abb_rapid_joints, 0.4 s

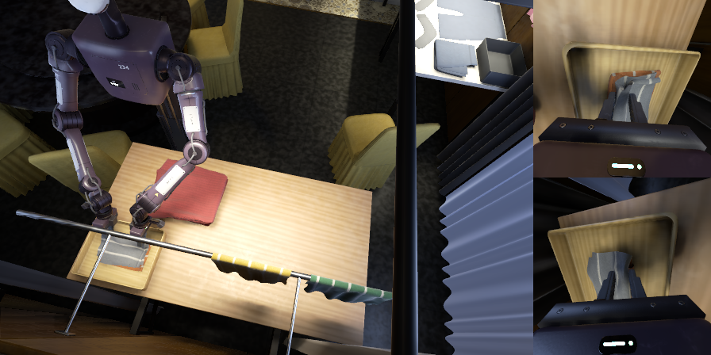R joints 31 12 -56 56 -16 -49 -23, 591 -73 856, 44 -1 -90, -90 -1 -44, 24. L joints 45 19 -79 57 -28 -33 8, 591 83 856, 43 -10 -90, 90 1 44, 24. Torso joints 940. Base. Camera 850 658 2265, -45 -6 -89, -21 98 4
T_ROB_R: MoveAbsJ [31.5,11.6,-55.6,56.3,-15.9,-49.2,-22.6], vmax, fine, tool0;
T_ROB_R: g_MoveTo 24.2;
T_ROB_L: MoveAbsJ [45.0,19.2,-79.4,57.2,-27.5,-32.5,7.7], vmax, fine, tool0;
T_ROB_L: g_MoveTo 24.3;
Set_torso [939.6];
Set_base [0.0,0.0,0.0];

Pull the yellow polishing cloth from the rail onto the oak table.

T_ROB_R: MoveAbsJ [27.4,17.8,-57.3,70.3,-13.8,-54.3,-20.6], vmax, fine, tool0;
T_ROB_R: g_MoveTo 36.2;
T_ROB_L: MoveAbsJ [43.2,26.4,-80.5,71.7,-24.9,-39.2,9.8], vmax, fine, tool0;
T_ROB_L: g_MoveTo 36.3;
Set_base [0.0,0.2,0.0];
